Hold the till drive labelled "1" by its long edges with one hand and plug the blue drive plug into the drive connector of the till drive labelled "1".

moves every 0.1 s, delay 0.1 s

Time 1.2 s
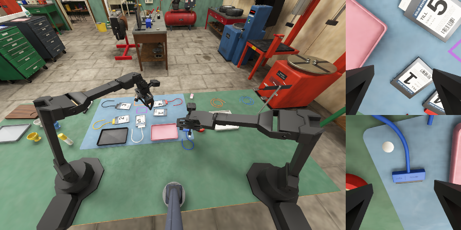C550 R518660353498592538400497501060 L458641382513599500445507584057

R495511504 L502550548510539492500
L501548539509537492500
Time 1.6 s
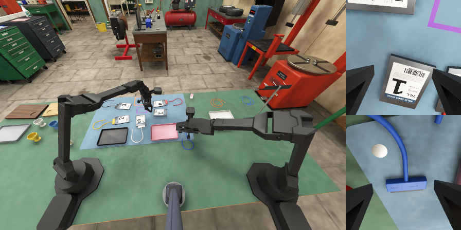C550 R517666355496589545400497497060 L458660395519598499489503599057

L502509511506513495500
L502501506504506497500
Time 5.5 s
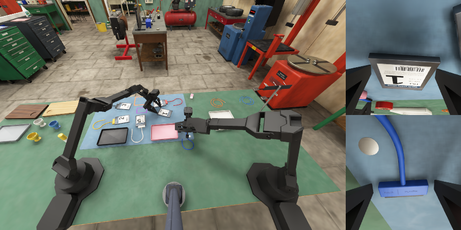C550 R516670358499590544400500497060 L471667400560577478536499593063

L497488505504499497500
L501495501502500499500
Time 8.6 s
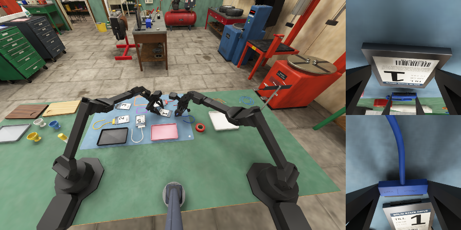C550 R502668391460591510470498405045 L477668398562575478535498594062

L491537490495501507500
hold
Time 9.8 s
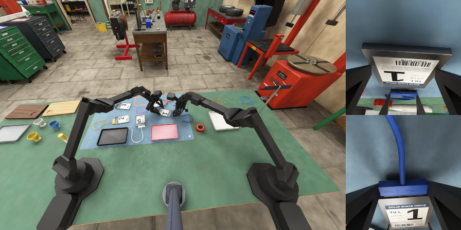C550 R497668392458590514473503404045 L477668398562575478535498594062

hold
R493485503503500503500
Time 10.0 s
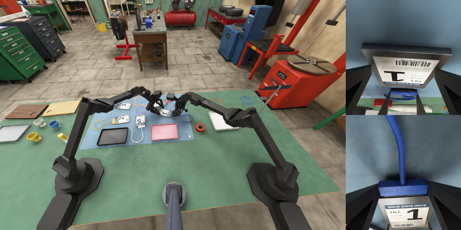C550 R497668393458590515473503404045 L477668398562575478535498594062

hold
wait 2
R493487503502500501500
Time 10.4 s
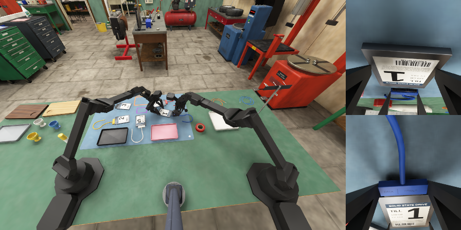C550 R497668393458589515473503404045 L477668398562575478535498594062

R493489503502500500500
R491489504
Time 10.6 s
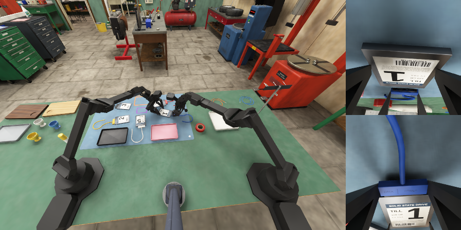C550 R497668393458590515473503404045 L477668398562575478535498594062

R491489503
R490487503
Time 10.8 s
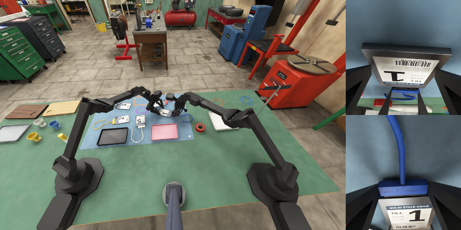C550 R496669393459590515473504404045 L477668398562575478535498594062

hold
R492485502502500502500
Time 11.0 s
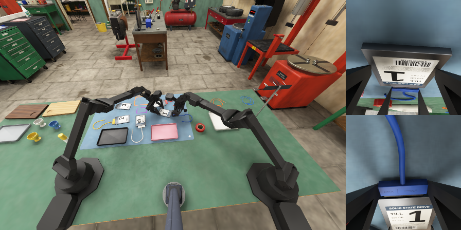C550 R496669393460590515473504404045 L477668398562575478535498594062

R493485502
hold
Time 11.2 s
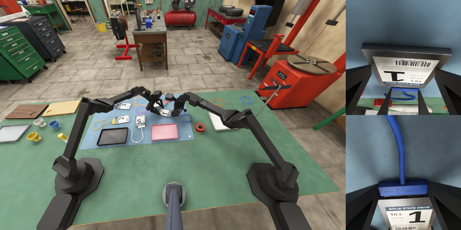C550 R496670393460590515473503404045 L477668398562575478535498594062

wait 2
R490488498503499504500 L492538488
R485490493503498505500 L493539486494502507500
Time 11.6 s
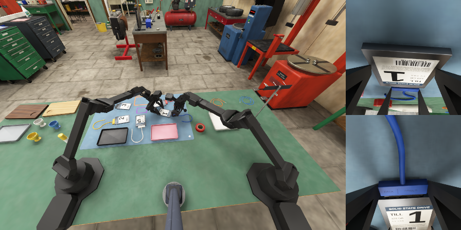C550 R496670394460591515473503404045 L477668398562575478535498594062

R479488488503496507500 L496540482
R472486482503495507500 L498542479493503508500
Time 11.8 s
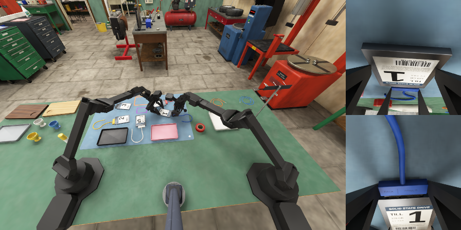C550 R496670394459590515473504404045 L477668398562575478535498594062

R466483479504494507500 L502540477493504507500
R461480477504494508500 L505538475494505507500
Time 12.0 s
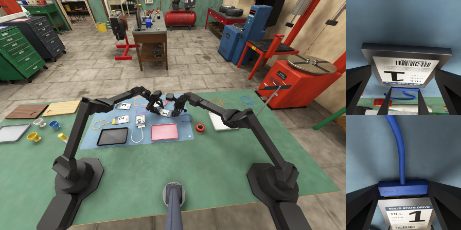C550 R496670394458590515473503404045 L477668398562575478535498594062

R461479478
R463479480 L506538475
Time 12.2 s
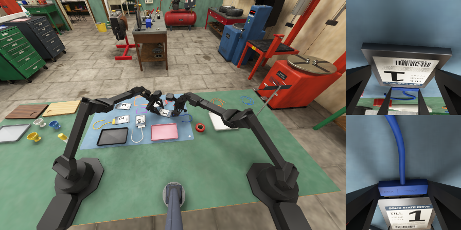C550 R495670394458589515473504404045 L477668398562575478535498594062

R464478480
hold
R464478480504495507500
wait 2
R461479475504494507500 L504540475
R458480470503493506500 L502541476493504508500
R454479467503492507500 L504540475
R452478465 L506540474493505507500
R453477470504493508500 L507539473
R454475473505493508500 L509539472
R448472470505492509500 L510537472494506507500
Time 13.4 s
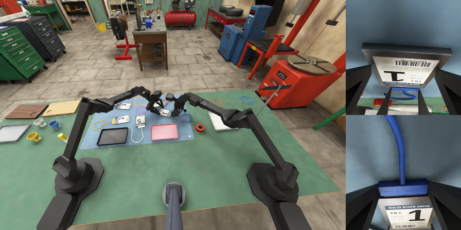C550 R495670394457589515473504404045 L477668398562575478535498594062

R441469465506491510500 L512536471
R440468465506491511500
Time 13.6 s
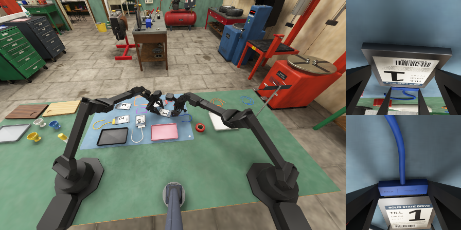C550 R495670394457589515473503404045 L477668398562575478535498594062

R444468468506492510500 L511536472
R497481504503500503500 L503485504503500498500
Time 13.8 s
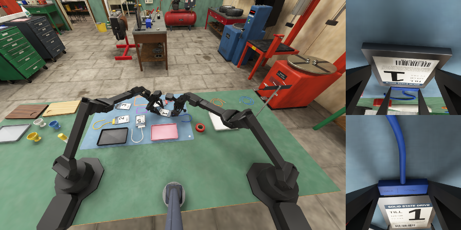C550 R495670394457589515473504404045 L477668398562575478535498594062

hold
R498482503
R497482503
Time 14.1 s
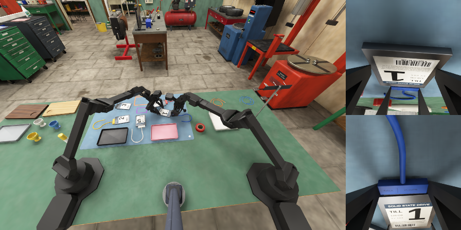C550 R495669394457589516473504404045 L477668398562575478535498594063

hold
R493484498502499503500 L501500497501501501500
R484488488502497503500 L498525487497502505500
R478490481502495504500 L497538482495502507500
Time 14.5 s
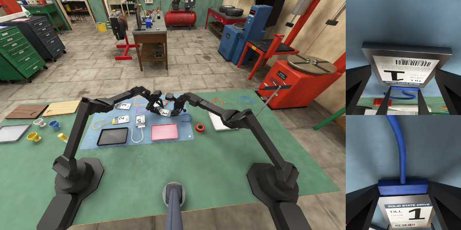C550 R495669394457589516473504404045 L477668398562575478535498594063

R475490476502494505500 L497540481494502508500
R473490472502493505500 L497540481494503508500
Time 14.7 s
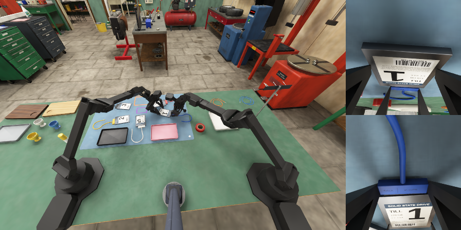C550 R494670394456589516473504404045 L477668398563575479535498594063

R471490470502493505500
R469489469 L498541480
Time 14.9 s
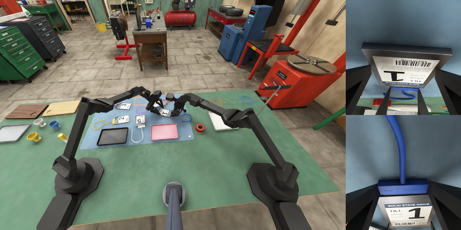C550 R494670394455588517473504404045 L477668398563575479535498594063

R467487469502492505500 L499542478493504508500
R466484471502492505500 L501541476
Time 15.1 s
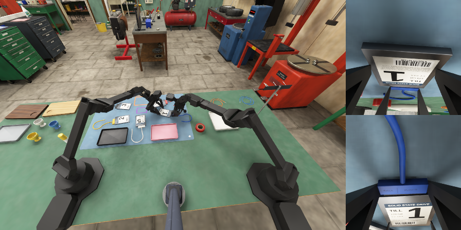C550 R494670394454587517472505404045 L477668398563575479535498594063

R465481473503492506500 L504541474493505508500
R465478475503492506500 L505540473
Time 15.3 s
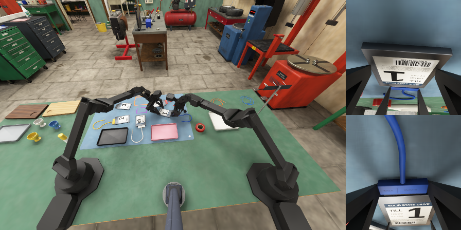C550 R494670394454587517473505404045 L477668398563575479535498594063

R465478477504492507500 L506540472
R466477478 L507539472
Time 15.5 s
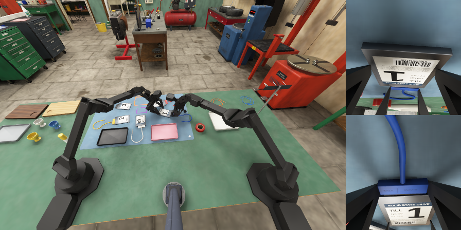C550 R494670394454587517473505404045 L477668398563575479535498594063

hold
hold
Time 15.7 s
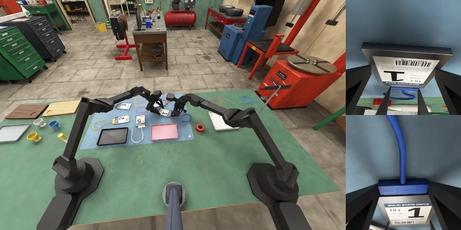C550 R494670394453587517474504404045 L477668398563575479535498594063

R469480475502494504500 L501539478494504508500
R471482472501494503500 L496539482494503508500
R471482471 L495539483
R470481471501493503500 L496540482
R469480472502493503500 L498541480494504508500
R466478472503492504500 L501542477493504508500
R461476470503492505500 L504540474493505508500
R457474469504491506500 L507539472494506507500
R459475472504492506500 L506540473
R463476477504493506500 L505541474
L505541474493505508500
R464477478
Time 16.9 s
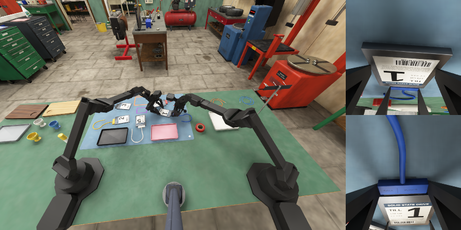C550 R494670394453587517474505403045 L477668398563575478535498594063

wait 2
R480478491503496504500 L502523487496503504500
R494479502503499503500 L500504498500501501500
R497480504503500502500 L502486502503501499500
R498480505 L503470504505501498500
L499465507506500498500
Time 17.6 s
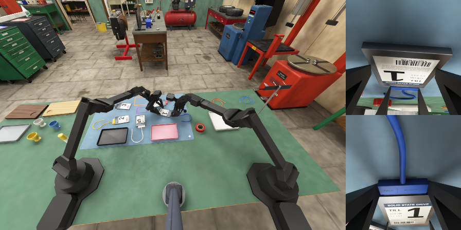C550 R494669394453587517474504403045 L477668398563575478535498594063

L494464510506500499500
L491469513506499499500
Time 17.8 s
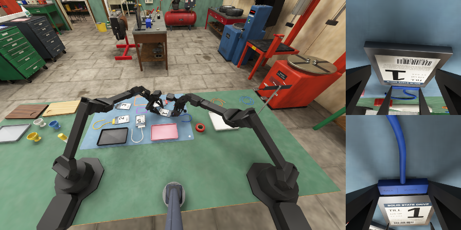C550 R494669394453587517474505403045 L476667398562575478536498593063

L489479514505500500500
L490488513504499500500
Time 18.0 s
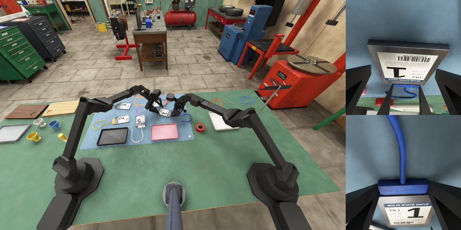C550 R494669394453587517474505403045 L475666398561576478536498593063

L493495509504500500500
L498498506503500500500
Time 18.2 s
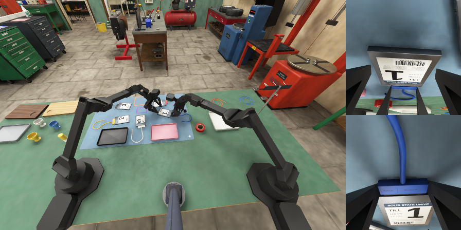C550 R495669394453587517474505403045 L473666400560577479536497593063

L500499503
L500503500500501501500
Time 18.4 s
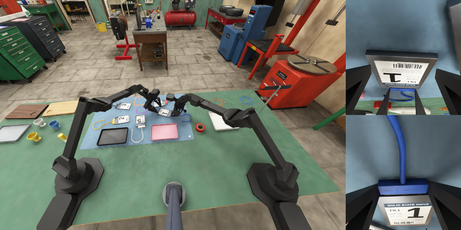C550 R495669394453587517474505403045 L473667400560577480536497593063

L500509497499501501500
L497523493496501503500
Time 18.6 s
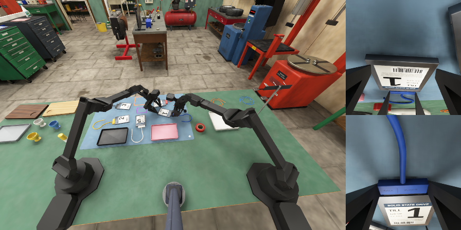C550 R495669394453587517474505403045 L472668400559578479536497593063

L494536489493501505500
L493539488
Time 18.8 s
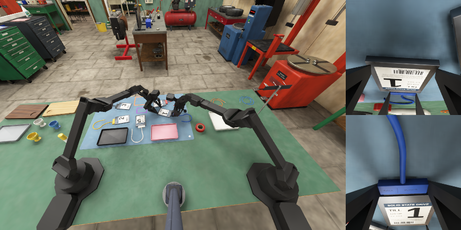C550 R495669394453587517474505403045 L472668400560577479536498593063

hold
hold
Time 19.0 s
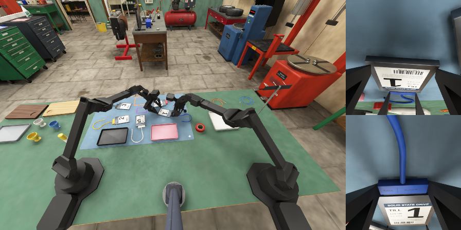C550 R495669394453587517474505403045 L472668400561577479536498593063

R487480493502498503500 L494540486494502507500
R478479483502496503500 L496540484
R473478478502495504500 L498541480493503507500
R468477475503494505500 L502541477
R463475473504493506500 L506540474493504507500
R459473471505493508500 L510539471493505506500
R457472471 L512538470493506506500
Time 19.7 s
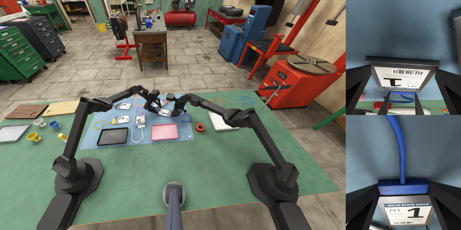C550 R495670394453587517474505404045 L472668400561577479535498593063

R458472472
R463474476504494507500 L510539471
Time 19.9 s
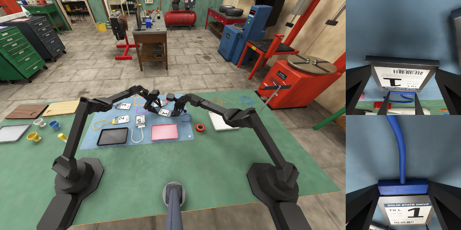C550 R494670394453587517474505404045 L472668400561576479535498594063

R469476480504495506500 L507541472493505507500
R470477481
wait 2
R462474475505494507500 L514537469494506506500
R453471470505492508500 L519533466494507505500
R447468466506491509500 L521532465
R443466463506491510500
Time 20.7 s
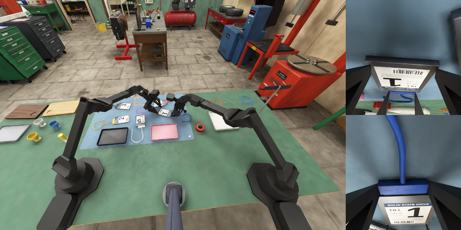C550 R494670394453586517474505404045 L472668400561576479535498594063

R441465462
R444466464 L520533465
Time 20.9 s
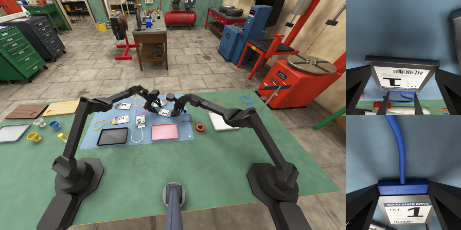C550 R494669394452586518474505404045 L472668400561576479535498594063

R458473475504493507500 L512537469494506506500
R472480486503496504500 L505542473493505507500
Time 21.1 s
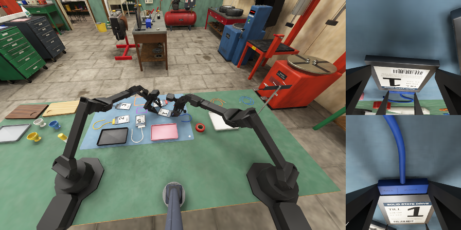C550 R494670394452586518474505404045 L472668400561576479535498594063

R479483490502497503500 L501542476493504508500
R484485493502498502500 L499542478
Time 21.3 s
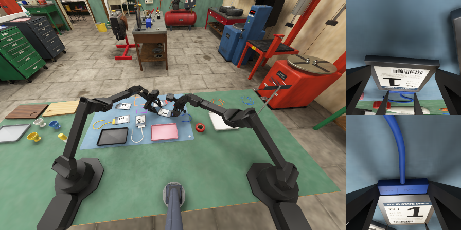C550 R494670394453586517474505404045 L472668400561576479535498594063

R485486493 L498542478
hold
